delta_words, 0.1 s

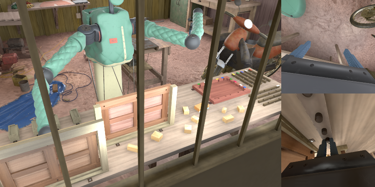R -373 989 942, 45 86 22, -43 0 90, 12. L 517 754 2230, 0 100 0, 86 0 51, 110. Base. Camera 1038, 0 54 84, 100 0 0

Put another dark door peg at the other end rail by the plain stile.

R up 17 tipaway 0 close 12 L right 0
